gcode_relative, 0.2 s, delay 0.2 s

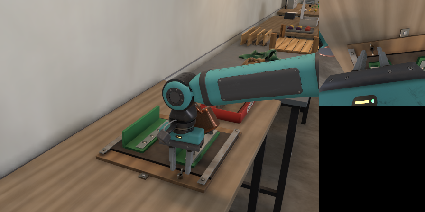R 532 33 887, -1 0 -100, 98 19 -1, 33. Camera 149 714 1402, 51 -76 -39, -83 -56 1

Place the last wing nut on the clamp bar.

G91 G1 X-0.1 Y0.0 Z-0.4
